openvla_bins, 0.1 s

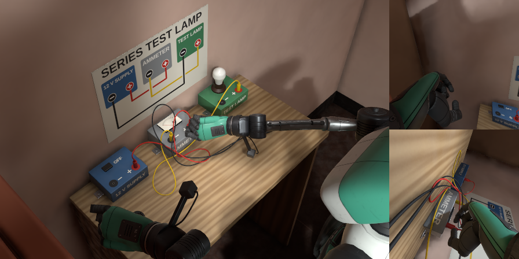R -5 -20 1451, -55 -35 76, -82 43 -39, 5, tips 15 32 106, 18 61 108, 6 45 63, -10 44 56, -22 42 51. L -161 171 937, -30 4 95, 92 27 27, 11, tips 17 -28 106, 17 -66 108, 6 -43 74, -10 -40 66, -21 -39 59. Base. Camera 1153, -1 -65 -76

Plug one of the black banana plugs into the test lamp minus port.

144 129 117 118 130 134 29 129 128 128 128 128 128 128 128 130 128 128 130 128 128 129 128 128 128 128 128 128 30 128 128 128 128 128 128 128 128 128 128 128 128 128 128 128 128 128 128
